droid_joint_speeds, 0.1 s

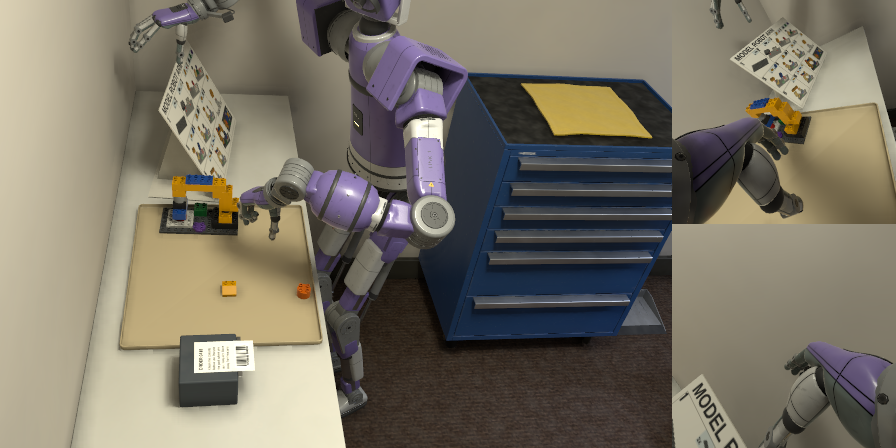R joints 0 113 18 132 47 -46 79, 476 -274 1207, 39 1 -92, 92 0 39, 96, tips 15 -12 123, 21 106 124, 4 106 125, -13 107 122. L joints 36 55 -28 119 79 -71 -30, 382 176 975, 0 0 -100, -36 93 0, 61, tips 15 -9 125, 24 -84 125, 7 -84 126, -10 -40 66. Torso joints 509. Base. Camera 905 1318 1990, -42 -66 -62, -88 46 11

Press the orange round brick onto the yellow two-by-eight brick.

[0.00, 0.00, 0.00, 0.00, 0.00, 0.00, 0.00, 0.00, 0.000, 0.000, 0.000, 0.000, 0.000, 0.000, 0.000, 0.000, 0.000, 0.000, 0.000, 0.000, -0.25, 0.32, 0.16, -0.37, 0.77, -0.13, -1.38, 0.37, 0.000, 0.000, 0.000, 0.000, 0.000, 0.000, 0.000, 0.000, 0.000, 0.000, 0.000, 0.000, 0.000, 0.000, 0.000, 0.00]
